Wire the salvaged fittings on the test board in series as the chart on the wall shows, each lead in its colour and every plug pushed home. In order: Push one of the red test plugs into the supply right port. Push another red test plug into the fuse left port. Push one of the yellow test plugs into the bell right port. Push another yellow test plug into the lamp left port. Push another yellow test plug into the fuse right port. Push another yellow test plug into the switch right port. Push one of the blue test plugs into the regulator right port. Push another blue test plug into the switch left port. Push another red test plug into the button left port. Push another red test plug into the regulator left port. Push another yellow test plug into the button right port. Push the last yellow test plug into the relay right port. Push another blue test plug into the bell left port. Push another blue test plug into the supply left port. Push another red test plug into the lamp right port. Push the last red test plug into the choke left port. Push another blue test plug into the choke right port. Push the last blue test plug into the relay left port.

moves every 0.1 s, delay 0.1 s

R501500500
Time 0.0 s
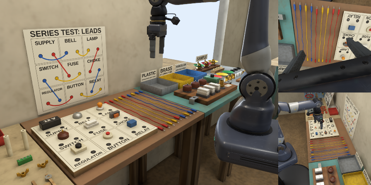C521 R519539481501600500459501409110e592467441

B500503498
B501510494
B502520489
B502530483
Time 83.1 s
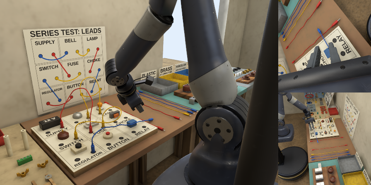C521 R500584443535577554544537418024e521472381

R506513523486487483500
R504513516489490488500
R503511509493494492500
R501509503497497497500
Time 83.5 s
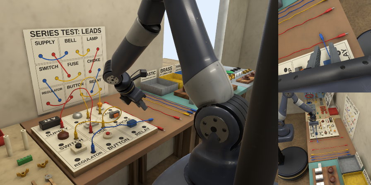C521 R504590454546577544565504424024e514478392

R500505500
R501501500500500500500
hold
hold
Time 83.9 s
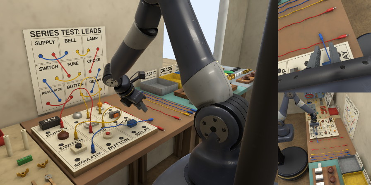C521 R504592455548577543567500426024e513479395

R503504504499498501500
R506509509497495503500
R510516516495492504500
R513522521494490505500
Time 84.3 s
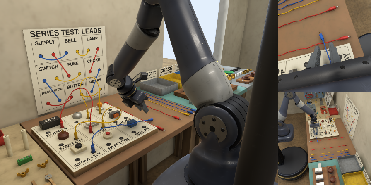C521 R505595457544579543571499429024e513479396

R515527523494489506500
R515528521494489506500
R512523516496493504500
R509518510498497502500
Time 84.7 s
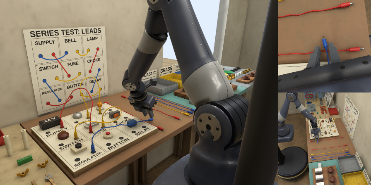C521 R512607467531586540581499441024e517483405

R505511505
R503505503
R501502501
hold
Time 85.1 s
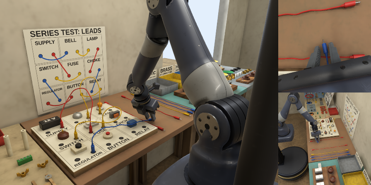C521 R514611469529587540582499442024e518486410

hold
R500499499500500500476
hold
hold
hold
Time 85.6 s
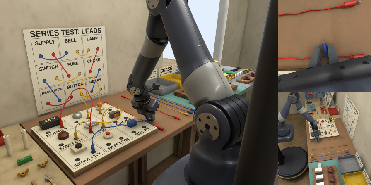C521 R513611469529587540582499442014e517486410

hold
hold
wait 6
R499495498501500501500
R497490495502501502500
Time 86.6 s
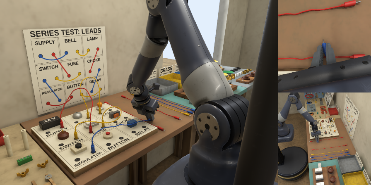C521 R513611469529587540582499442011e517486410

R492481491505504504500
R487472486508508508500
R481465477511512513500
R476462470513515517500
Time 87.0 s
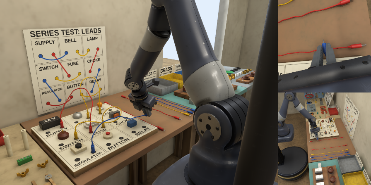C521 R509602464525585546576513436011e519480403

R473462463514516522500
R472465457513517525500
R472469451511516528500
R473475449508513529500
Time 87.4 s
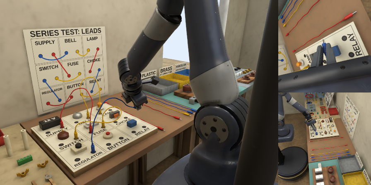C521 R496585447510580560548549427011e526470382

R475480445504510530500
R475485442501509530500
R475490440497507530500
R474495441493506529500
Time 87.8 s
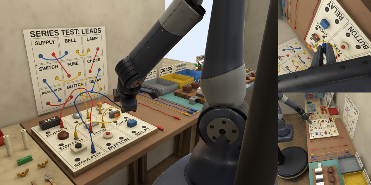C521 R484577423485574566510567426011e538466366

R473499444490506528500
R470504447487507527500
R465509456484511525500
R459513467483515522500
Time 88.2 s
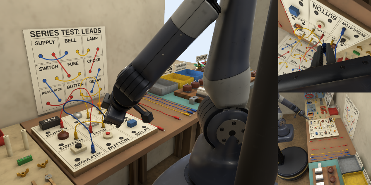C521 R471577399462572558475553419011e543465362

R453517483483518520500
R450521498484521518500
R448524513486523517500
R449524525489523515500
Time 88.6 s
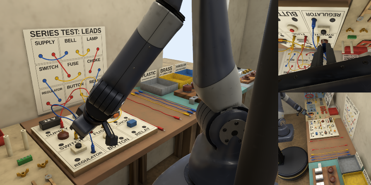C521 R451585394457572553440521423011e523469361

R454525532492520512500
R462523533495515509500
R472520529497510506500
R480517523498507503500
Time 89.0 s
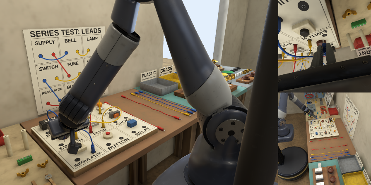C521 R433595407460571557420503441011e500479367

R489511515499504501500
R495507509500502500500
R499503504
hold
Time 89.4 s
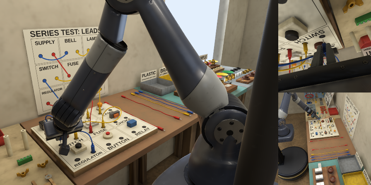C521 R428600413462572559417501445011e493484370

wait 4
R501499501
hold
hold
hold
R501502500
R501505500
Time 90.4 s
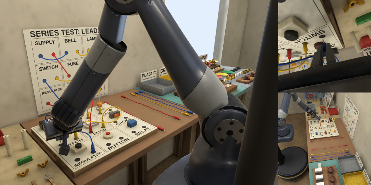C521 R428600413462571559417501445011e493485371

R501505500
R501504501
R501505501
R501505500
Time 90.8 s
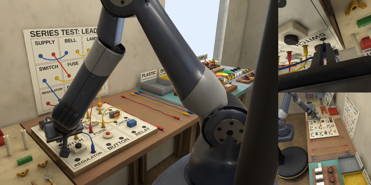C521 R428602413462571559417501445011e491486371

R501508500
R501510501
R501509501
R501509500
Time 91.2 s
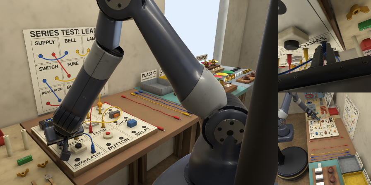C521 R428605413462571559417501445011e489488371

R501507501
hold
R501501500
R501498500
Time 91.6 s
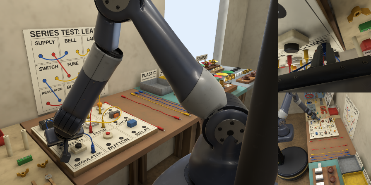C521 R428606413461571559417501445011e488488371

R501497500
hold
hold
hold
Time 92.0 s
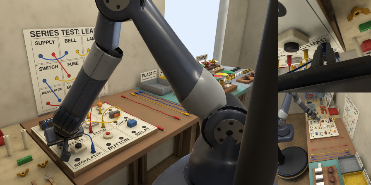C521 R428606413462572558417501445011e489488371

hold
R501499500
R501501500500500501514
hold
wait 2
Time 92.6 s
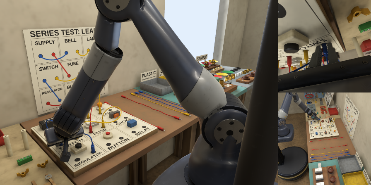C521 R428606413462572558417500445022e488488371

R502499500
R503494498
R505487495
R507478492
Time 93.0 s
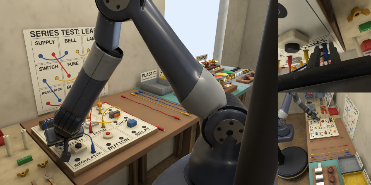C521 R428605412462572558417500445025e489488371

R507468490
R507457491501500500500
R506446494501501500500
R505440498
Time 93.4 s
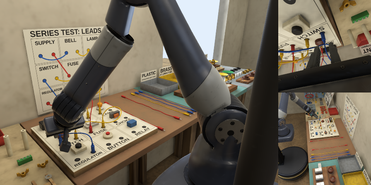C521 R431592409462571559417501445025e500479367

R505438503500501500500
R510444512500503501500
R515453522499506502500
R522463536499510503500
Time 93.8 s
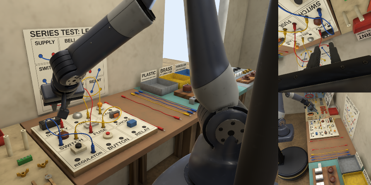C521 R433566410463571560415500447025e519470365

R529474547499513504500
R533484553498517506500
R534490556495521508500
R534496558491525512500
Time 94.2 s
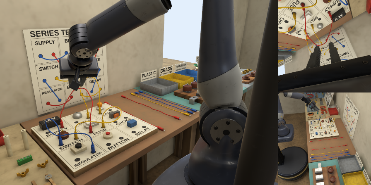C521 R445554428470570565407493464025e530467367

R532500558489527516500
R531504559487529519500
R529507559486531521500
R528510559486532522500
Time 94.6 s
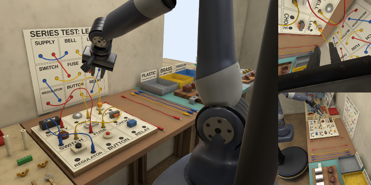C521 R460554453479575563405469506025e532467373

R526514560486533524500
R523517559486532525500
R521520558487532526500
R520524558487533527500
